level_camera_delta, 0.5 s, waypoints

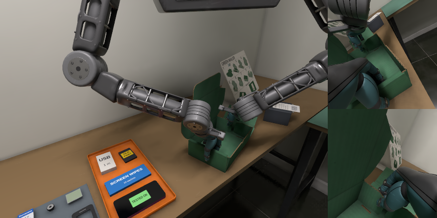R 284 458 719, -12 94 31, 41 -24 88, 0, tips 16 41 124, 25 55 126, 7 52 125, -10 43 56. L 157 472 524, -5 100 -6, -65 -8 -75, 20, tips 12 -24 124, 21 -59 123, 7 -59 122, -11 -43 55. Base. Camera 513, -2 46 89, 100 4 0

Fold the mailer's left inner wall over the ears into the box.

R502503500500500499500t498528487i492476488m499491495r500500500 L502513501476499521489t504485497i501500500m500501500r501503510 B500500500
